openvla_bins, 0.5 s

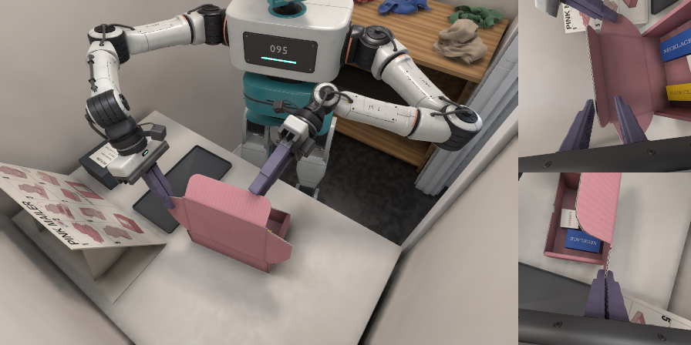R -216 72 742, 29 75 59, -40 65 -64, 2. L -3 39 668, -58 80 -12, 18 27 95, 36. Base. Camera 800, -3 -60 -80

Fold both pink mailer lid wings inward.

128 128 128 128 128 128 6 156 134 107 197 151 113 72 128 128 128
